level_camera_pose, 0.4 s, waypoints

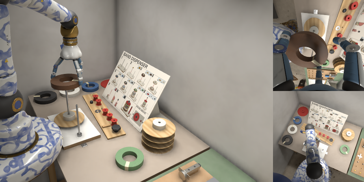R -274 431 957, -2 100 -4, 99 2 13, 128, tips 0 -86 145, 45 27 149, -66 41 146. Base. Camera 676, 2 46 89, 100 -4 0
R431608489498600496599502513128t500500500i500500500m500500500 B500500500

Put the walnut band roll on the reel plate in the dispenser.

R429615494498600496599503513113t500513504m512482503
